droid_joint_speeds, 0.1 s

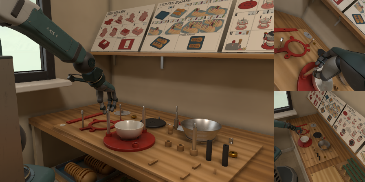R joints 31 -11 133 16 0, 428 -205 139, 7 -4 -100, 85 -52 8, 19, tips 15 30 124, 24 64 125, 7 64 125. Torso joints 491. Base. Camera -472 -366 382, 98 4 -18, 4 -100 0

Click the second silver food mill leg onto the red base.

[0.00, 0.00, 0.00, 0.00, 0.00, 0.86, -0.004, 0.042, 0.001, -0.004, -0.044, 0.000, 0.000, -0.054, 0.000, 0.000, 0.000, 0.000, 0.00]
